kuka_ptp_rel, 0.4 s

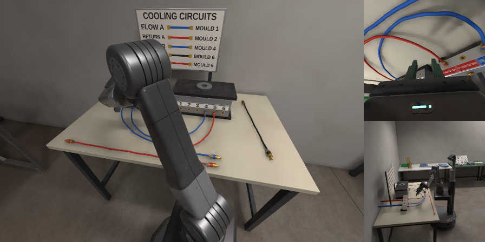R joints -64 38 77 -32 70 105, 449 415 111, 44 -24 -87, 48 88 1, 36. Torso joints 320. Base. Camera -89 29 571, 73 24 -64, 32 -95 0

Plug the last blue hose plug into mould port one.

PTP_REL {A1 2.64, A2 -7.29, A3 12.42, A4 1.30, A5 1.15, A6 12.29}
